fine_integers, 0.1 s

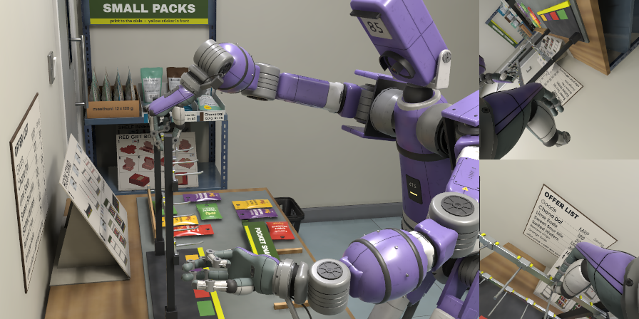R 664 -151 355, 4 -1 -100, 96 -28 4, 1, tips 16 35 124, 17 57 126, 7 45 62, -10 43 56. L 766 267 252, 99 -11 11, 10 99 11, 40, tips 15 -19 125, 24 -74 125, 7 -74 125, -10 -40 66. Base. Camera 1111 1102 757, -43 -85 -31, -89 45 2
66380,-15101,35515,24831,18697,364,65,1568,3512,12431,1661,5651,12553,654,4503,6235,-991,4297,5577,76563,26728,25161,1580,14490,-26,4017,1479,-1888,12466,2420,-7380,12520,664,-7431,12536,-1002,-4029,6597,0,0,0

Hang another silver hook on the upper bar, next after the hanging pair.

66391,-15105,35523,24829,18695,364,155,1566,3404,12435,1659,5752,12554,652,4502,6223,-990,4304,5579,76567,26733,25158,1580,14490,-25,4033,1413,-1919,12439,2421,-7385,12517,668,-7448,12540,-1001,-4028,6607,-12,-11,0
